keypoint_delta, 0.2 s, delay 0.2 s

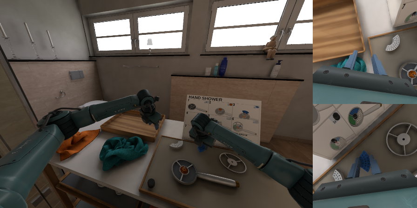R 249 420 433, 32 89 31, 69 0 -72, 27. L -16 336 499, 15 91 39, 74 16 -66, 42. Base. Camera 482, 0 38 92, 100 0 0

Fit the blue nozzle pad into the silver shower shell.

R490465482447516469463512513 L500500500 B500500500
